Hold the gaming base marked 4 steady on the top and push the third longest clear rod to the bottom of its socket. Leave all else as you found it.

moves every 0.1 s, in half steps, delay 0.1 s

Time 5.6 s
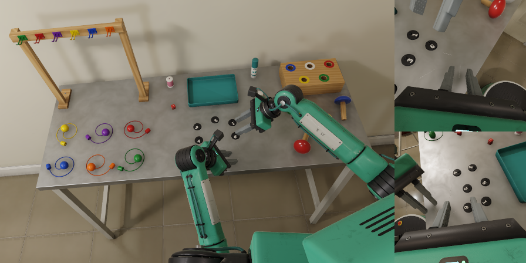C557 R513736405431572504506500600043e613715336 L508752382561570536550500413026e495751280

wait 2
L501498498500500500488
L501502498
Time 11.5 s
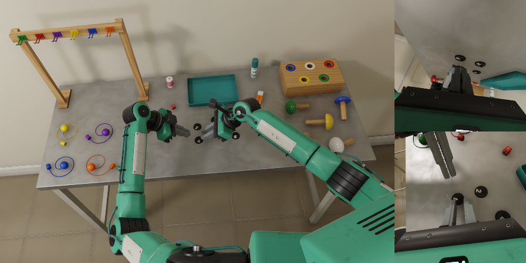C557 R482752408431572504506500600016e584709337 L469747406569571508482506598002e431726310

R502498497500502500500
L504500498502502501500
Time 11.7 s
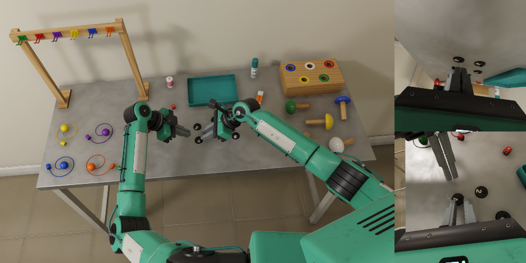C557 R482752408431572504506500600016e583709337 L469748406569572508487501599002e432726310

hold
hold
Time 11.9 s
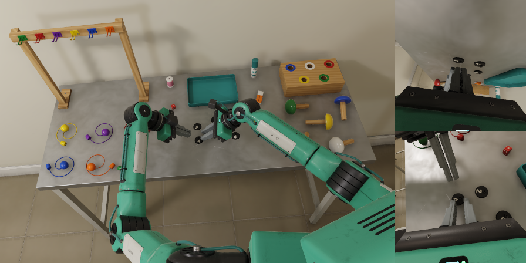C557 R481752408431572505507500600016e584709337 L469748406569572508488500599002e432726310

hold
R498500499
R491504499
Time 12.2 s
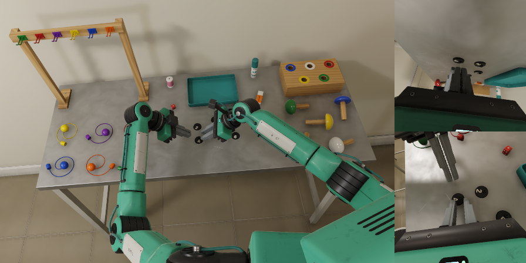C557 R482752408431572505507500600016e584709337 L469749406569572508488500599002e432726310

R487506499
R487506499502498501500
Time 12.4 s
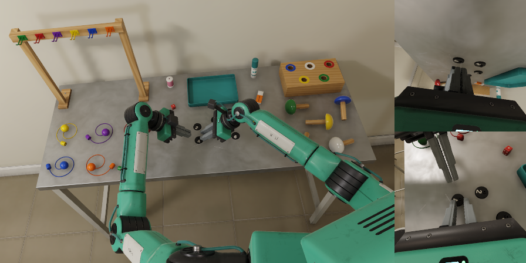C557 R480753408431572504507500600016e582708337 L469749406569572508488500599002e432726310

R490506497
R496506495
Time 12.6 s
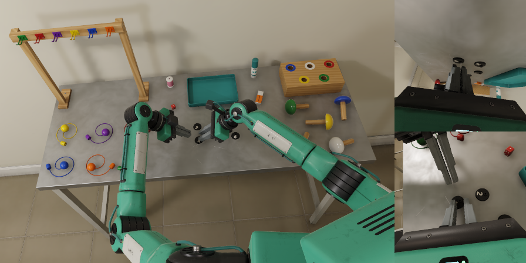C557 R479754408430572504506500600016e580707337 L469749406569572508488500599002e432726310

R502504497
R502504497
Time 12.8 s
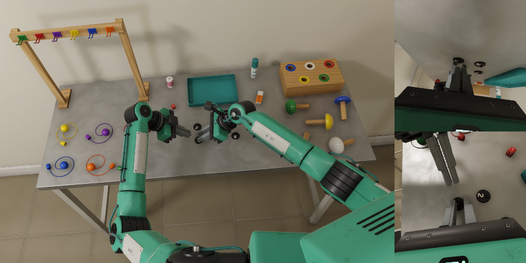C557 R478755408430572504506500600016e579707336 L469749406569572508488500599002e432726310

hold
hold
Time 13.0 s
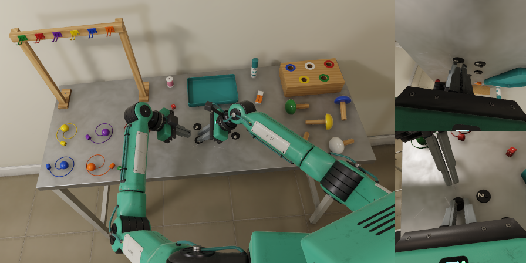C557 R478755408430571504506500600016e579707336 L469748406569572508488500599002e432726310

R503506499
hold
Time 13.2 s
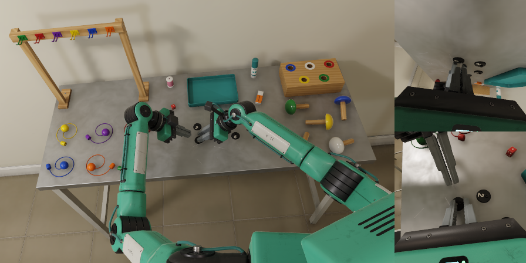C557 R478755408430571504506500600016e579707336 L469748406569572508488500599002e432726310

hold
hold
L509498501
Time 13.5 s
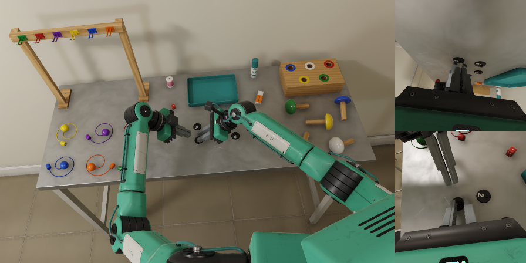C557 R478755408430571504506500600016e579707336 L469748406569572508488500599002e432726310

L518500501
L524502503
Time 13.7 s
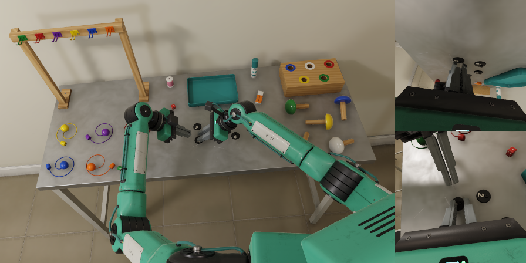C557 R478755408430571504506500600016e579707337 L469748406569572508488500599002e432726310

L528504503
L524506503
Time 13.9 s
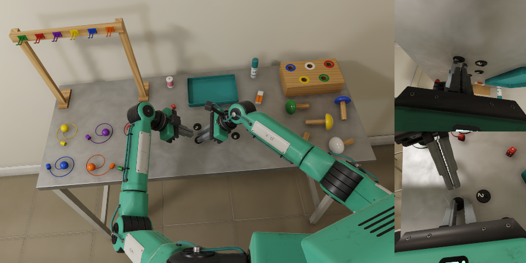C557 R478755408430571504506500600016e579707336 L472749407569572508488500599002e433726311

L513506501
L505502499
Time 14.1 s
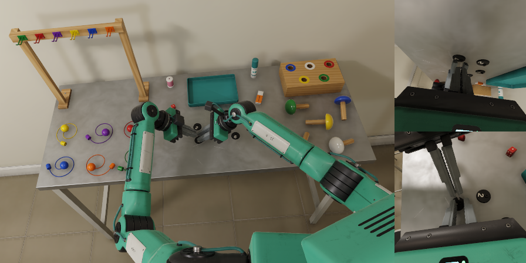C557 R478755408430571504506500600016e579707336 L475750407569572508488500599002e434727311

R502506497
L501500498
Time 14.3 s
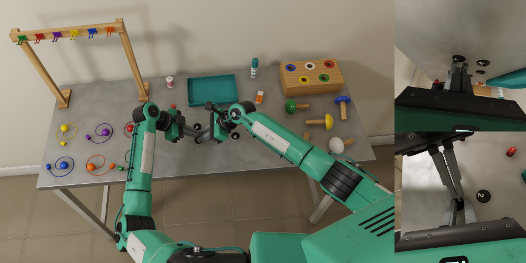C557 R478755408430571504506500600016e579707336 L476750407569572508488500599002e435727311

hold
hold
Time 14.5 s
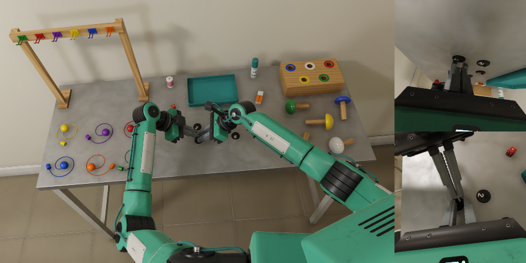C557 R478755408430571504506500600016e579707336 L475751407569572508488500599002e435727311

hold
L503498499
L504500498
L504502498
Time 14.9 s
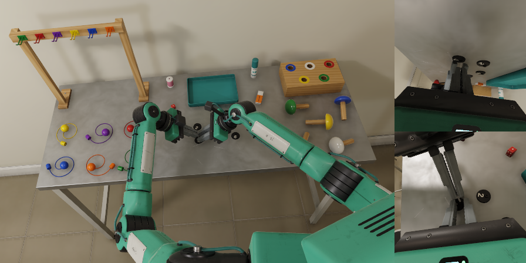C557 R478755408430571504506500600016e579707336 L476751407569572508488500599002e435727311

L502504497
L501508498
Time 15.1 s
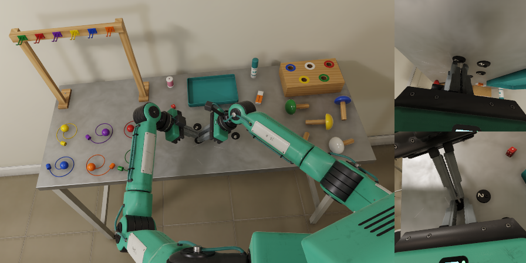C557 R478755408430571504506500600016e579707336 L476751407569572508488500599002e435727311

L501510498
L501508498
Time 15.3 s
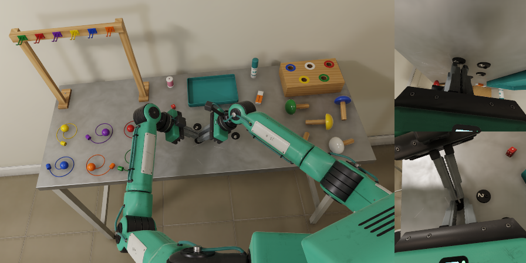C557 R478755408430571504506500600016e579707336 L476752407569572508488500599002e435727311

L501504498
L503504499
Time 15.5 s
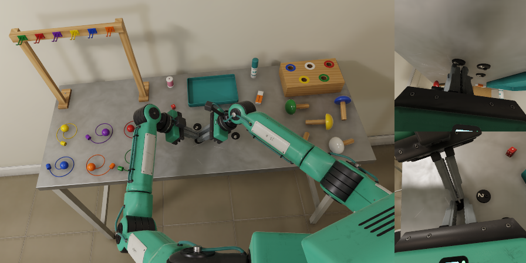C557 R478755408430571504506500600016e579707336 L476753407569572508488500599002e435728311

L502506497
hold
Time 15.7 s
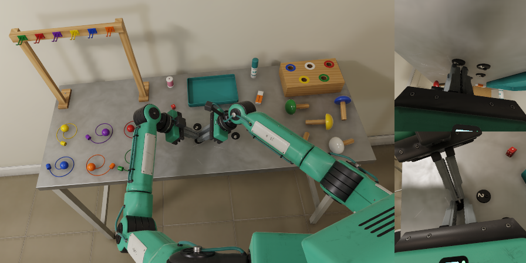C557 R478755408430571504506500600016e579707336 L476753407569572508488500599002e435728311

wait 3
L501498498500500500500
hold
hold
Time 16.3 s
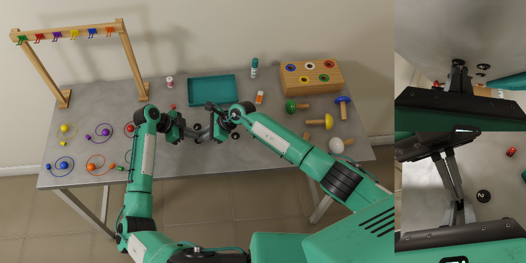C557 R478755408430571504506500600016e579707336 L476753407570571508488500599002e435728310

hold
L501498498500500500514
hold
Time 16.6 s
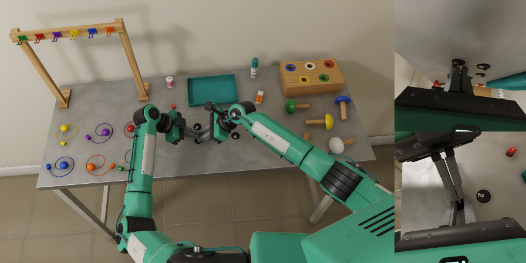C557 R478755408430571504506500600016e579707336 L476753407570571508488500599002e435728310

hold
hold
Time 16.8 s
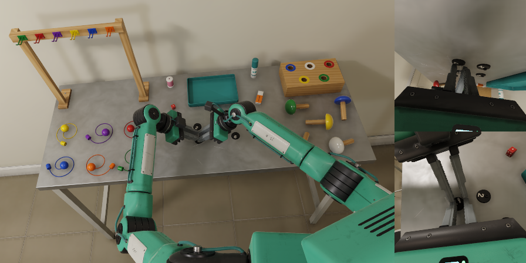C557 R478755408430571504506500600016e579707336 L476753407570571508488500599016e435728310

L498498499
L494496499499500502500
R504502498 L486488496499502502514
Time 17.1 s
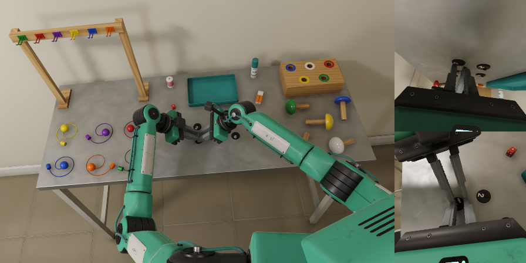C557 R478755408430571504506500600016e579707336 L475753407570571508488500599016e435728310

R504496498 L473476495
R508486498 L459462495500500500537
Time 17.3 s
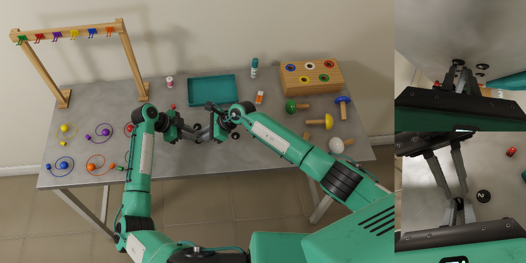C557 R478755408430571504506500600016e579707336 L473752407569572507489501599030e434727311

R519470495 L451450492
R534456494501500498529 L450442491500500500535
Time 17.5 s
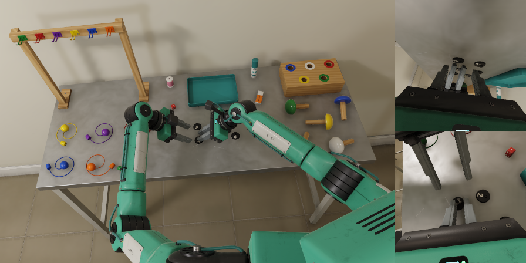C557 R478754408430572504506500600016e580707337 L470749407569572507489501599050e432725311

R551444493 L453444493
R561436494500500500540 L457450494500500500519
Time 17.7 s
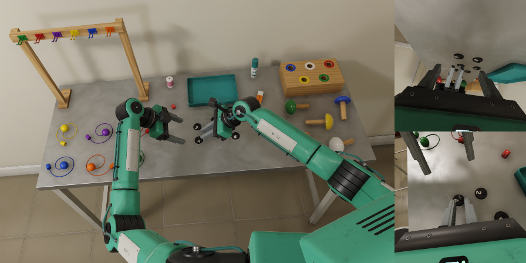C557 R483748407431572505506499600030e585708338 L463741406569572507489501599086e428723310

R564438494499500502539 L468460495
R555446493499500502540 L479470497500500500510
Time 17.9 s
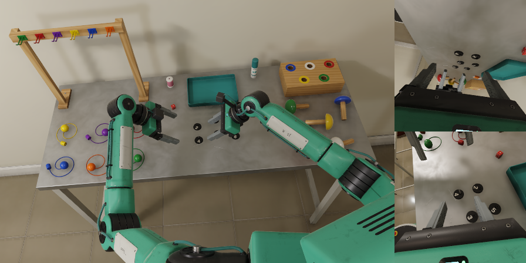C557 R490741407431572505506499600068e592709339 L458736405569572507489501599100e426720311

R540460496500500500531 L490482497
R524474498 L495490497
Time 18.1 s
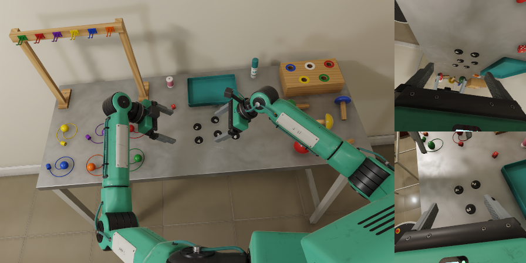C557 R495736406431572505507499600108e599710339 L456734405570571508489501599110e424719311

hold
R504496498
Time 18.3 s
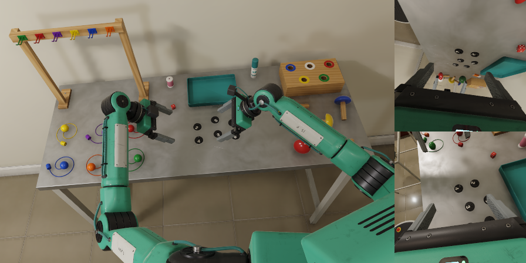C557 R497734406431572505507499600110e602709340 L456733405570571507489501599110e424719311

R502498497
hold
hold
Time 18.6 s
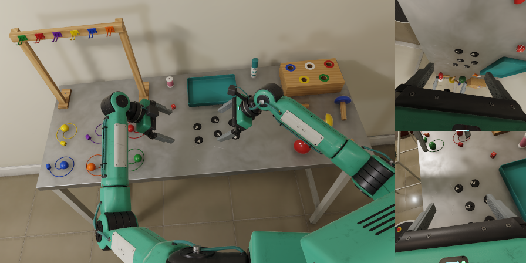C557 R497734406431572505506499600110e602709340 L455733405570571507489501599110e424718311

hold
L504496498
hold
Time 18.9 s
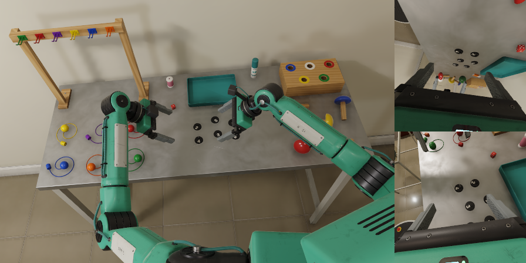C557 R497734406431572505506499600110e602709340 L455733405570571507489501599110e424718311

L502498497
L502498497
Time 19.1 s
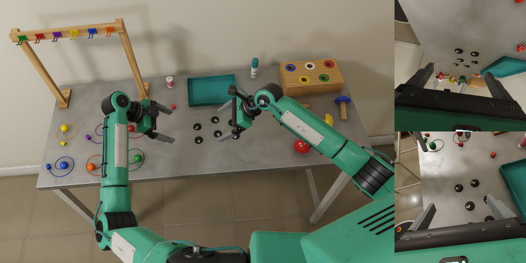C557 R497734406431572505506499600110e602709340 L456733405570571507489501599110e424718311

hold
hold
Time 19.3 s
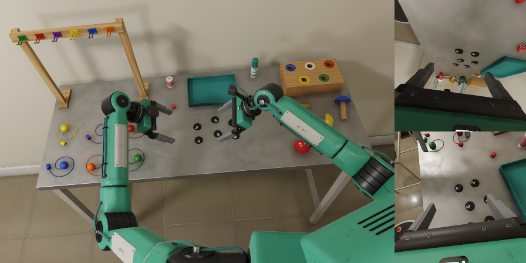C557 R497734406431572505506499600110e602709340 L456733405570571507489501599110e424719311

hold
hold
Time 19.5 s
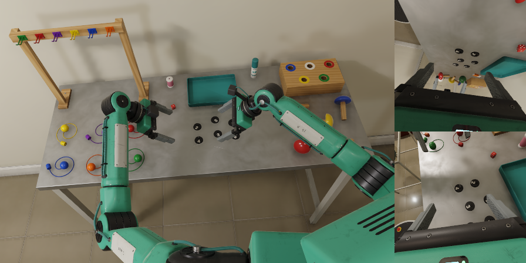C557 R497734406431572505506499600110e602709340 L456733405570571507489501599110e424719311

hold
hold
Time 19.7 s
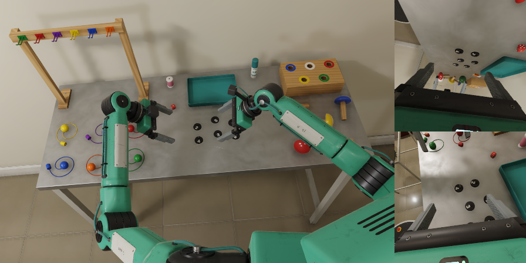C557 R497734406431572505506499600110e602709340 L456733405570571507489501599110e424719311

done
